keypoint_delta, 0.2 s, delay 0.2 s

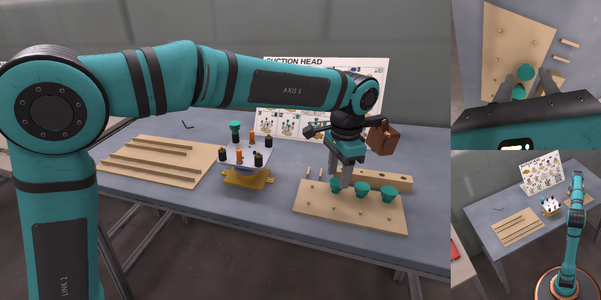R 257 437 567, 0 100 0, -14 0 99, 52. Camera 1315, -4 51 86, 100 8 0

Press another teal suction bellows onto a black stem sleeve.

R500519501500501500500501500
